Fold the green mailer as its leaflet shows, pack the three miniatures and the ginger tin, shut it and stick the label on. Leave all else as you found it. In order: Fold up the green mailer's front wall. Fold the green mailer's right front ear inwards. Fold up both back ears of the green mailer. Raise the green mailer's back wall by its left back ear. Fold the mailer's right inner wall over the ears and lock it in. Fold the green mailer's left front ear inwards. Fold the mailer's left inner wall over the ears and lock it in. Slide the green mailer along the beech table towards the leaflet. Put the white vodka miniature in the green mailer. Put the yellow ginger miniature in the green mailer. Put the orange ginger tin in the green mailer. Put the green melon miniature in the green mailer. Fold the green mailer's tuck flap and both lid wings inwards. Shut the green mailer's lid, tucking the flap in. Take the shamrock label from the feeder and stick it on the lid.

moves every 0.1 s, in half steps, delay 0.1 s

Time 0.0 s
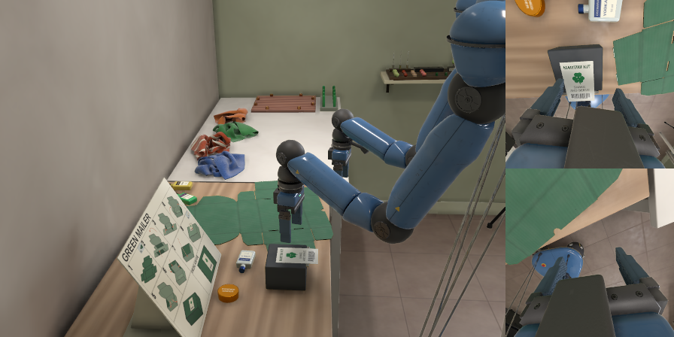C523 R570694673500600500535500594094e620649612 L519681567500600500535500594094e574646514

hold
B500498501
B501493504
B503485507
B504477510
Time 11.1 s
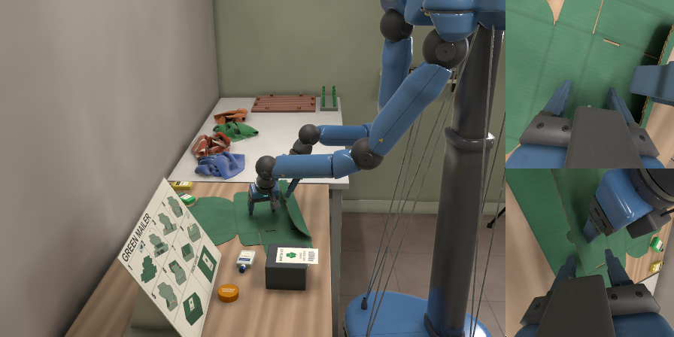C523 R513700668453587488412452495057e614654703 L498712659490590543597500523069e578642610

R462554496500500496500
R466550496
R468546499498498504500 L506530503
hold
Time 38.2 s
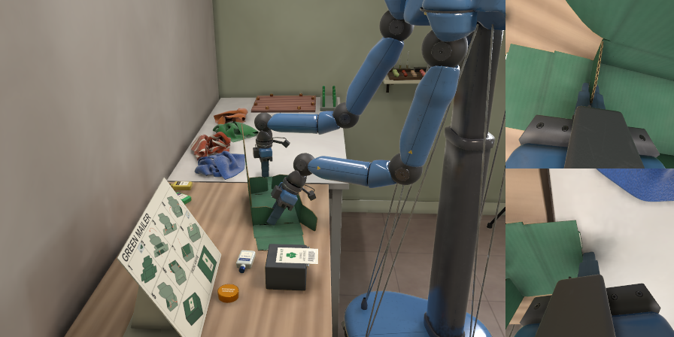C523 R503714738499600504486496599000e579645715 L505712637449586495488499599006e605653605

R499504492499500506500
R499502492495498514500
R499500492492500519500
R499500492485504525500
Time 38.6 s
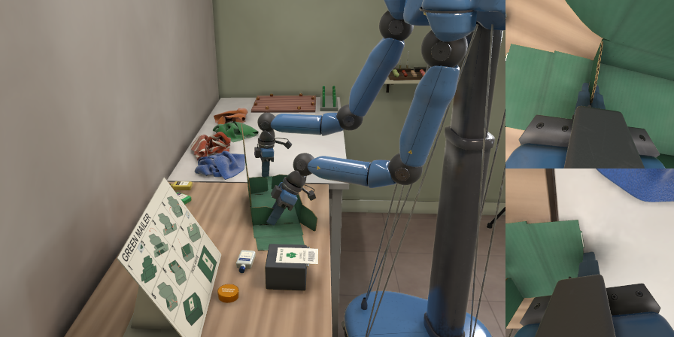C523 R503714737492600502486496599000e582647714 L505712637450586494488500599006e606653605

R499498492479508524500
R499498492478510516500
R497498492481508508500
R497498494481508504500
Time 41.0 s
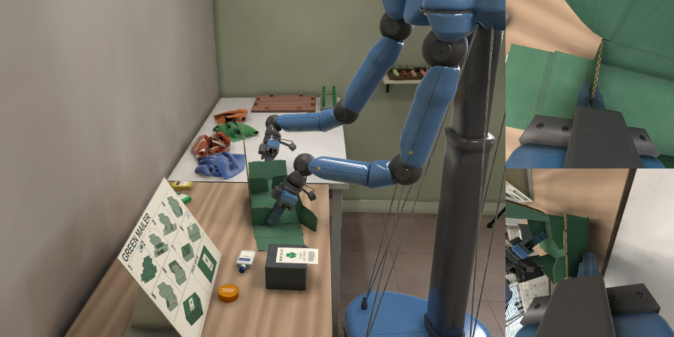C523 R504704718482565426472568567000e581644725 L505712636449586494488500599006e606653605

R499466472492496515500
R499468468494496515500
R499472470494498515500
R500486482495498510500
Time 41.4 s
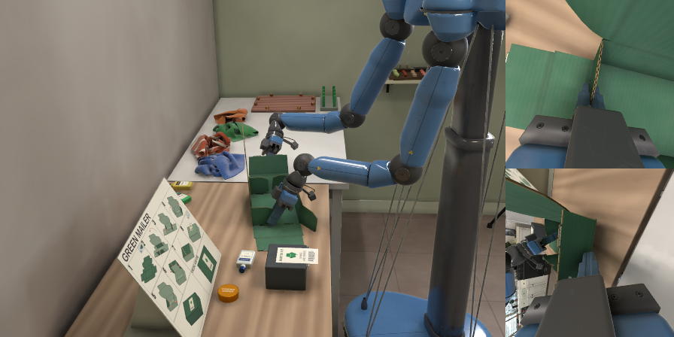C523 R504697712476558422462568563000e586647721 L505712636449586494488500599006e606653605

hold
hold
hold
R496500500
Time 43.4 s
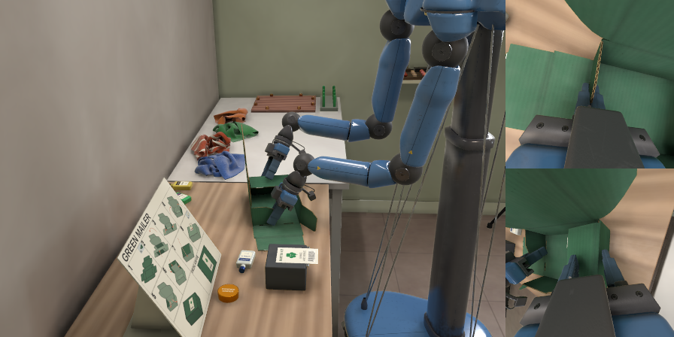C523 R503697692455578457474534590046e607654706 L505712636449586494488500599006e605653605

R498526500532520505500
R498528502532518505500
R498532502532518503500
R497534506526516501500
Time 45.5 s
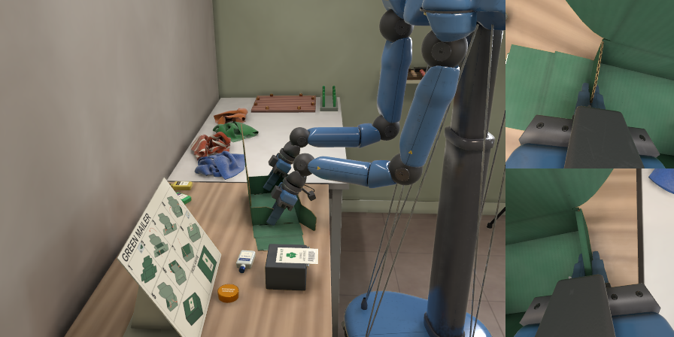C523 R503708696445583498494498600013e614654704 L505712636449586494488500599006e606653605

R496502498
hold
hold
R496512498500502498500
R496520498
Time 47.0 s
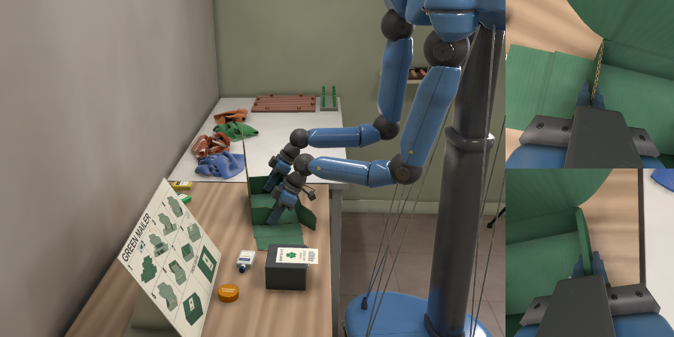C523 R502709696444583497493499600013e613654704 L505712636449586494488499599006e605652605

R492544497498500496500
R494544497
R492538499498500498508
hold
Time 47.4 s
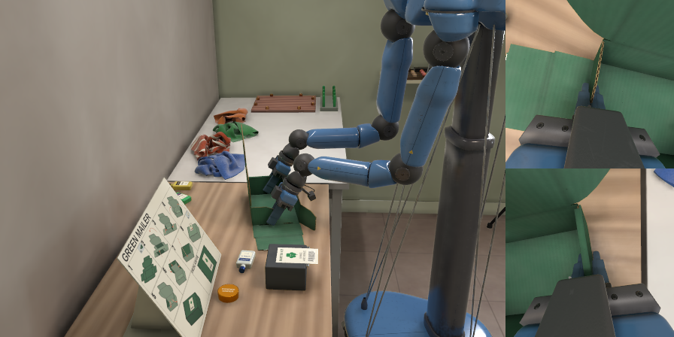C523 R503710696446584497493499600014e612654704 L505712636449586495488499599006e605653605

hold
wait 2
R490530499500500504490 L500518498498500496510
R492526499
R492524499 L500516498
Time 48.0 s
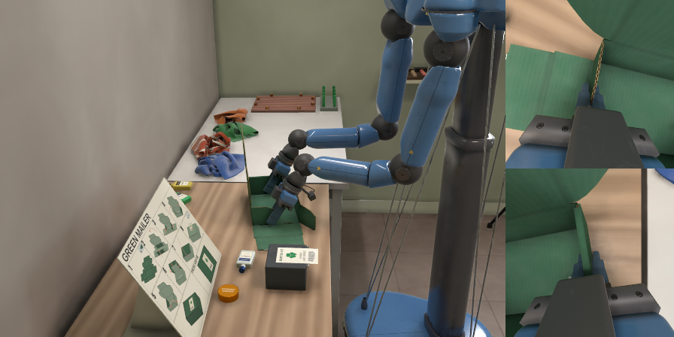C523 R503711696447585497493500600014e612654704 L505712636449586495488499599006e605653605

R494520499 L500514498
R494518499 L500512496
R496516500 L500506496
L502488496
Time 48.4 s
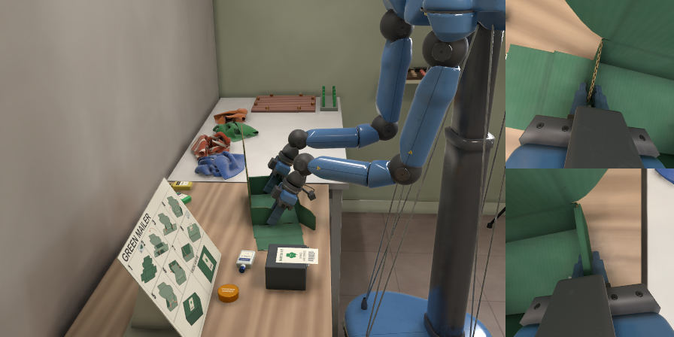C523 R503711696447585497493500600013e613654704 L505712637450586495488500599016e605653605

L504464498
L506436501
L510420501
L522420500
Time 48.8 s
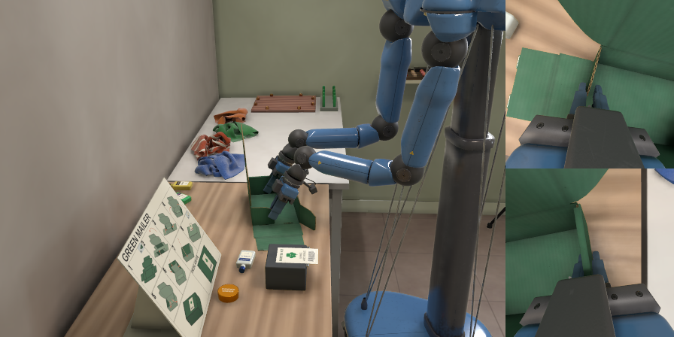C523 R503711696447585497493500600013e613654704 L506704636450587494488500599016e607653604

L542432500500500498500
L572462500500502496500
L595490498501502494500
L605504497499502494500
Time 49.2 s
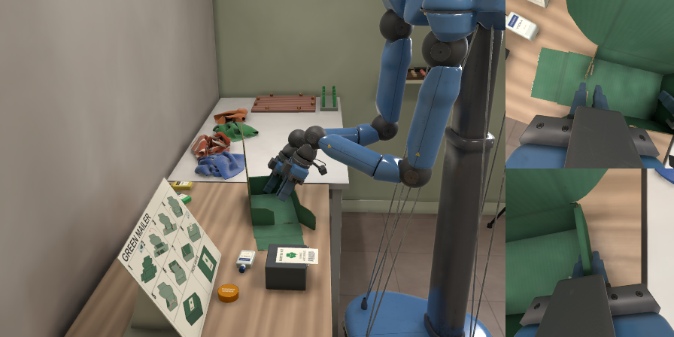C523 R503711696447585497493500600013e613654704 L517689636451587495489500599016e614654601

L603512497499502494500
L583532495501502494500
L561556492501502494500
L533570493501504494500
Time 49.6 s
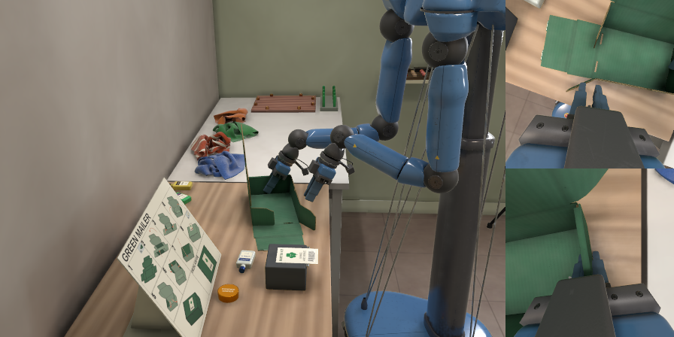C523 R503711696447585497493500600013e613654704 L539691635454589496491500600016e629654592

L511574493
L501570492500502496500
L499560494
L496536498500500498500
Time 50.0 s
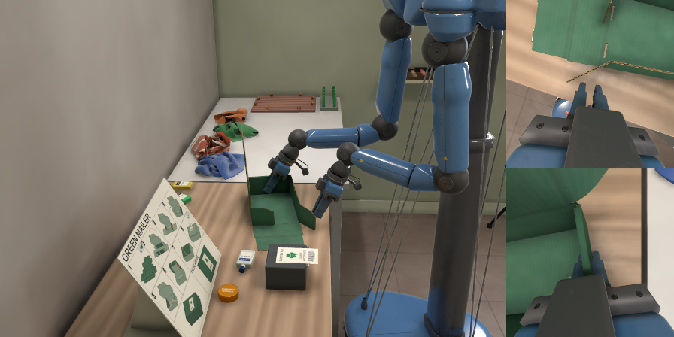C523 R503711696447585497493500600013e613654704 L544706633457590497493500600016e633653589

L498512500
hold
hold
hold
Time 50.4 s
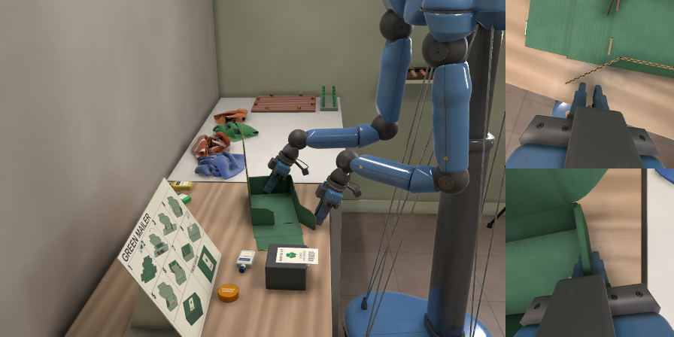C523 R503711696447585497493500600013e613654704 L544711633458591497493500600016e633653589

hold
hold
L500500502
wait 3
L482502484500500500484
L467500466
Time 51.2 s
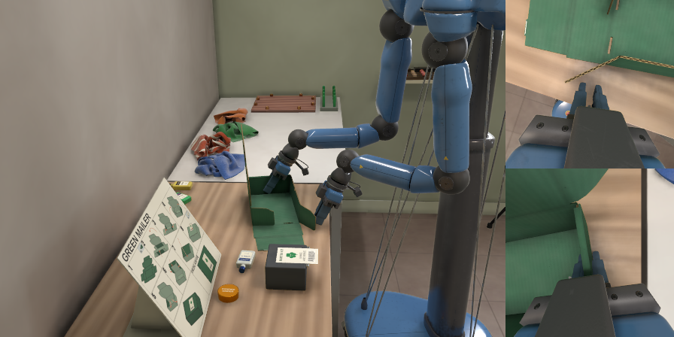C523 R503711696447585497493500600013e613654704 L544711633458591497493500600016e634653589

L460500464
L455502467
L452502475508504499500
L447500484516508500500
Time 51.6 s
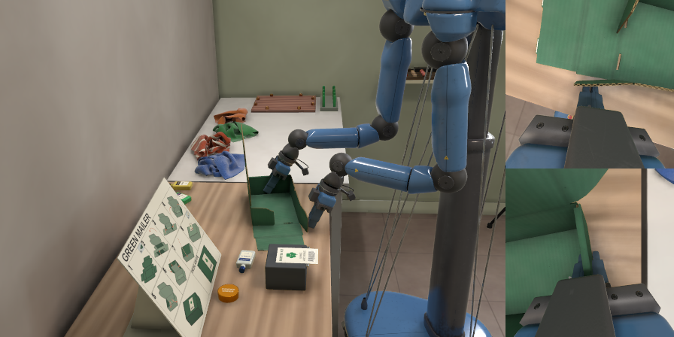C523 R503711696447585497493500600013e613654704 L536711625458591497493500600000e632654592

L448500495521510492500
L451502507526510483500
L452502517526508479500
L453502527524506478500
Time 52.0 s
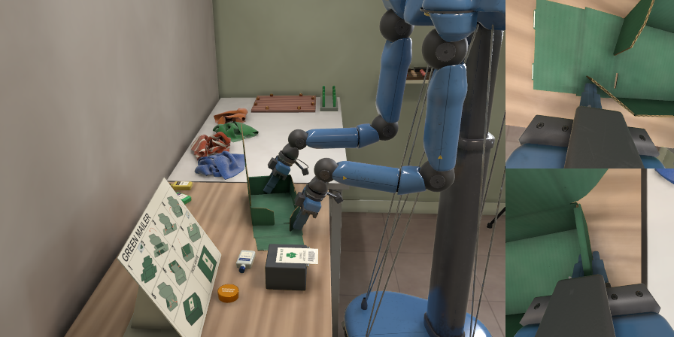C523 R503711696447585497493500600013e613654704 L526711624464592515499484599000e624654596

L460502536516504478500
L469502543511502475500
L479504548505502474500
L487504551499500474500
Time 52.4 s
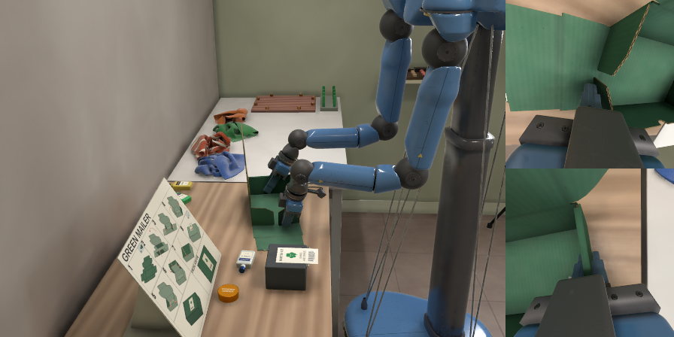C523 R503711696447585497493500600013e613654704 L518711632481594529498471596000e606653600

L499504552492498477500
L507502549488498485500
L517502544487500491500
L520502536490500495500
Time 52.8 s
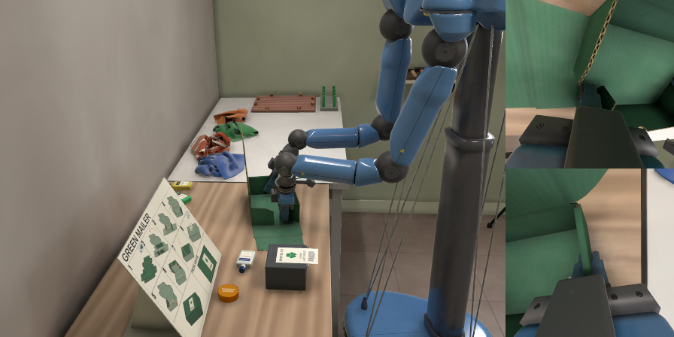C523 R503711696447585497493500600013e613654704 L517711641496597525494475597000e595650605

L514504522494500499500
L502502504
L487502487504500500500
L477500473510500501500
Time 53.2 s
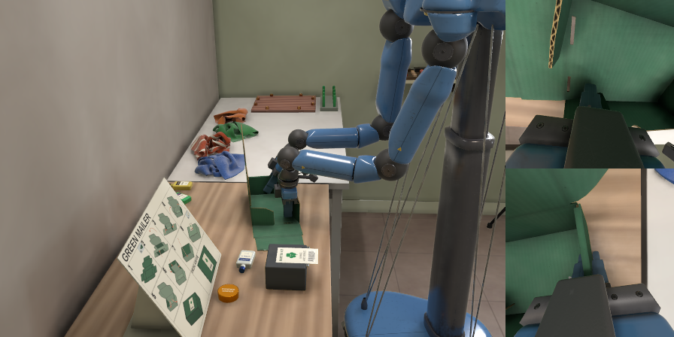C523 R503711696447585497493500600013e613654704 L521712647498598518493482598000e595650607

L478500463512500503500
L482500460511500507500
L490500457508500515500
L499498456506502523500
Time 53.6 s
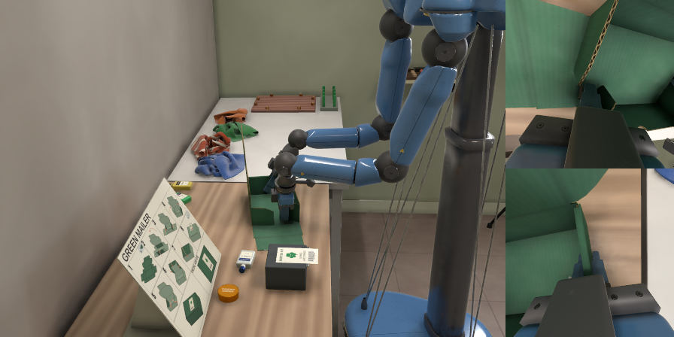C523 R503711696447585497493500600013e613654704 L517711640495596526494473596000e596650604

L507500456503502524500
L509500455500500520500
L501498448491500505500
L490498439483502492500
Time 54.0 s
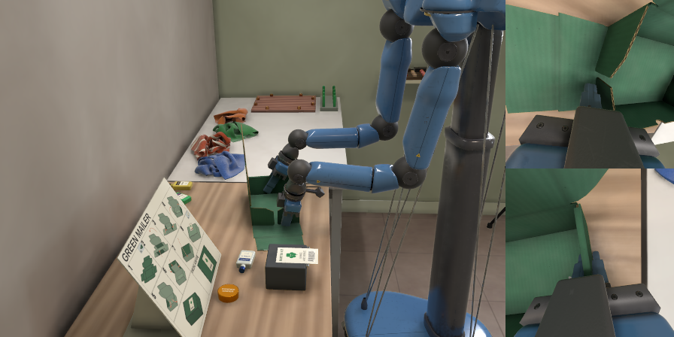C523 R503711696447585497493500600013e613654704 L518711630480593529499470595000e608653599

L481498430475502485500
L480498421474502483500
L481496418474502481500
L483496418474502481500
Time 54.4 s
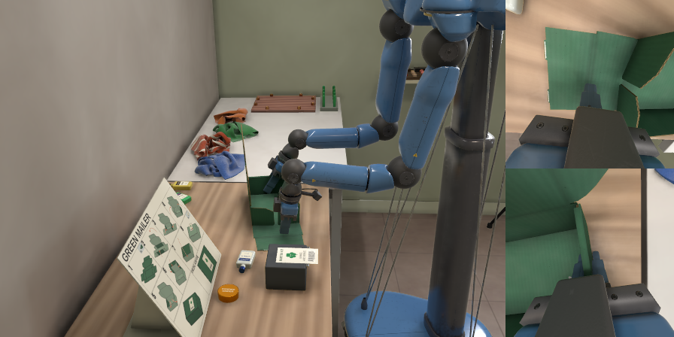C523 R503711696447585497493500600013e613654704 L515710614488598514499486599000e602652599

L486502426477502486500
L489510434483502490500
L493518451489502493500
L497522468
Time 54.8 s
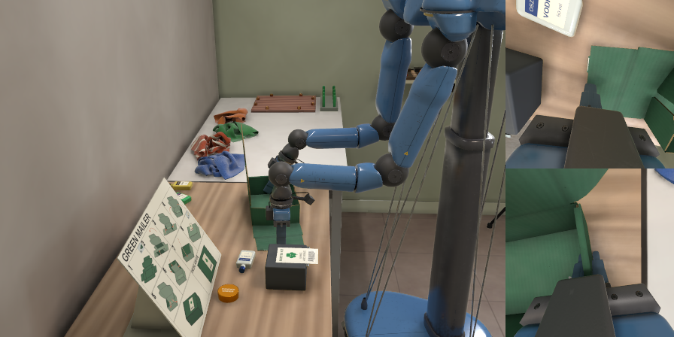C523 R503711696447585497493500600013e613654704 L513710598499600498500502600000e593650597

L500514484
L498506496
hold
hold
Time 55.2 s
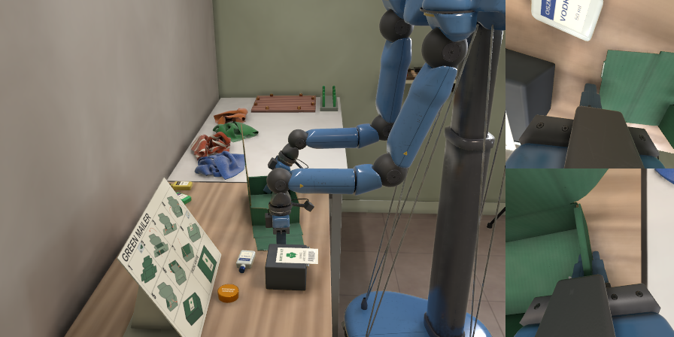C523 R503711696447585497493500600013e613654704 L513713593500600496501504600000e592649596

L495506508
L495512514
L494510515
L494504515
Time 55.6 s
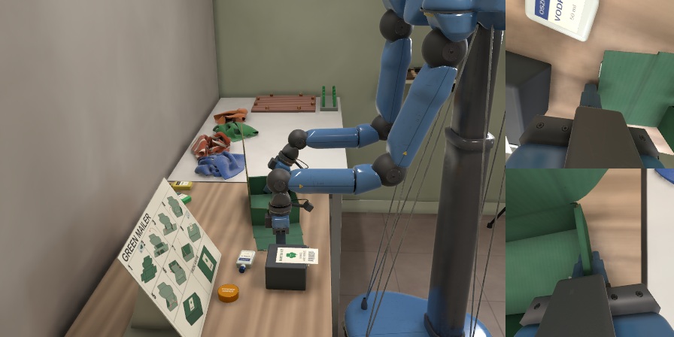C523 R503711696447585497493500600013e613654704 L513714594500600496501504600000e592649597

L495502512500500502500
L497502510501500506500
L497500508503502514500
L497496508506502523500
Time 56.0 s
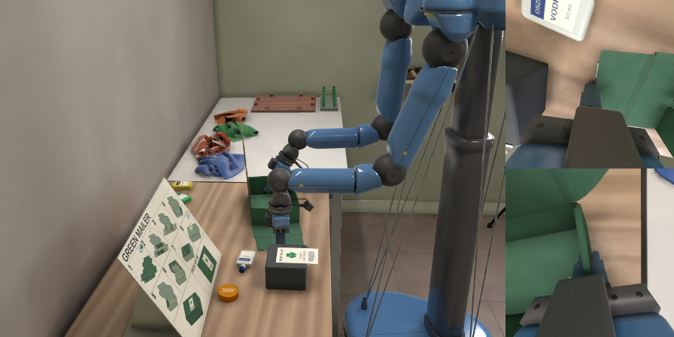C523 R503711696447585497493499600013e613654704 L512714595498600495500505600000e593650597

L497496510511496525500
L497496510517492526500
L497496510520490520500
L497496508519490512500
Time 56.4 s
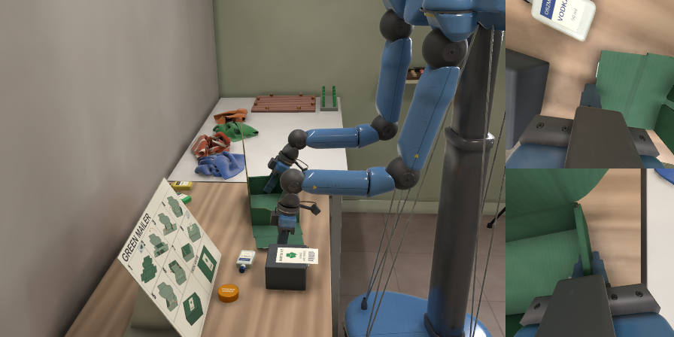C523 R503711696447585497493499600013e613654704 L512713596480598501496498600000e603653597

L497498508517492506500
L497496508517492506500
L497490510521490512500
L497486512522490516500
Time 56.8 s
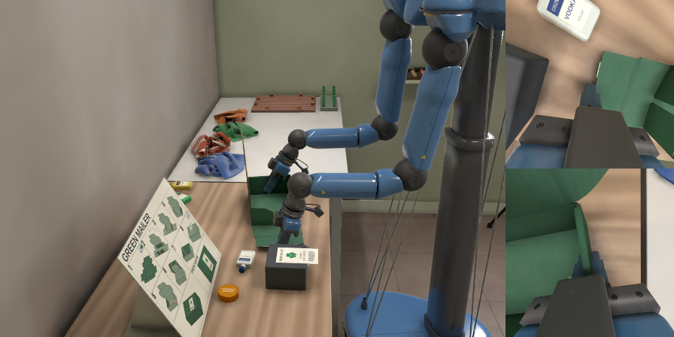C523 R503711696447585497493499600013e613654704 L512712596474596511491487599000e607653596

L494478515516494516500
L494472519511498513500
L496478520507508509500
L498488518504518504500
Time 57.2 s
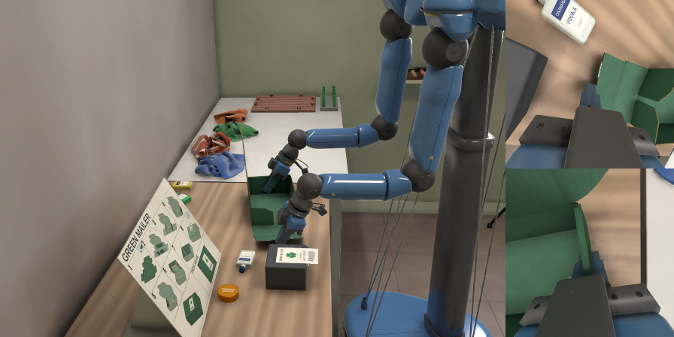C523 R503711696447585497494499600013e612654704 L512707598462590521488473595000e613654596

L500492518504524502500
L502492518506524501500
L502494522515520496500
L501498526523514492500
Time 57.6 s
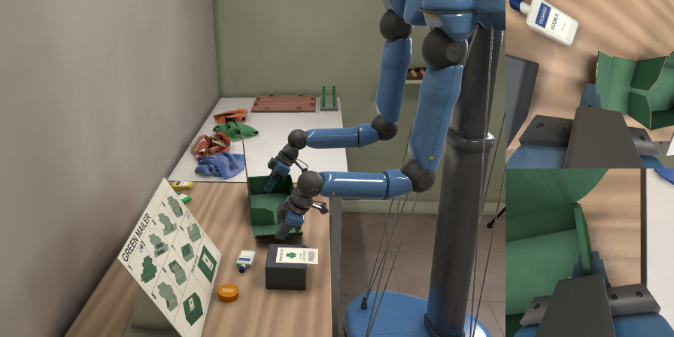C523 R503711696447585497493499600013e613654704 L512704600463588529503470595000e612654595

L499514528527510493500
L499530532529510495500
L500536540533512493500
L497536548535514494500
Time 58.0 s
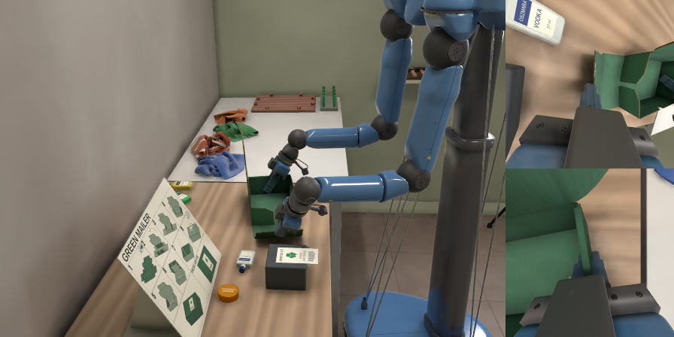C523 R503711696447585497493499600013e612654704 L511703602467584544508456590000e608653594

L492506537532512499500
L496492534528510503500
L497478530519506508500
L497468528513504513500
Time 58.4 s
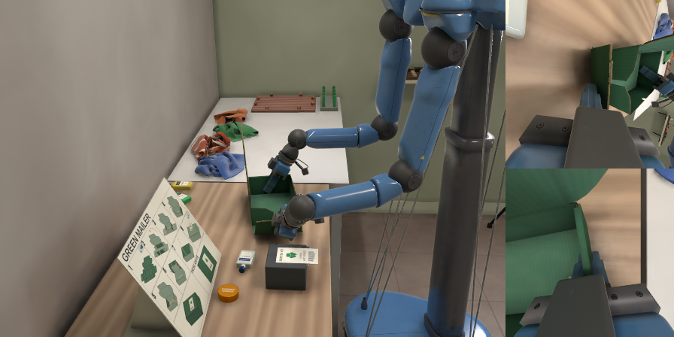C523 R503711696447585497493499600013e613654704 L511707612474569568516434573000e602652592

L497464528506504515500
L495466530504504517500
L497468532504504519500
L497472532504502517500
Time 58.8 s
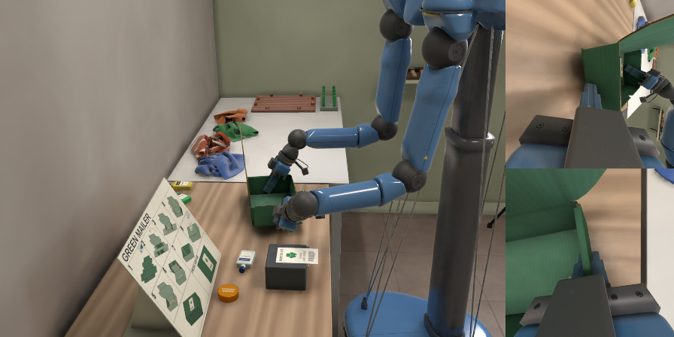C523 R503711696447585497493499600013e613654704 L511699617468561573525431568000e606653593

L498484522
L497496510500502502500
hold
L498502502500500500500
